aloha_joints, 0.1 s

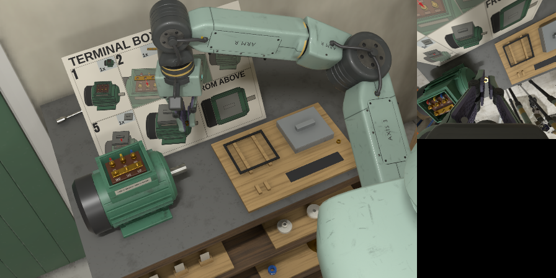R joints 8 116 -71 87 -64 109 -79, 587 325 1051, 0 0 -100, -22 -98 0, 7. Torso joints 582. Base. Camera -112 332 1855, 62 -4 -78, -17 -98 -8
[0.134, 2.021, -1.234, 1.523, -1.111, 1.898, -1.375, 0.06, 0.582, 0.000, 0.000, 0.000]

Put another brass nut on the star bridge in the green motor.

[0.034, 2.026, -1.239, 1.474, -1.128, 1.907, -1.476, 0.04, 0.582, 0.000, 0.000, 0.001]
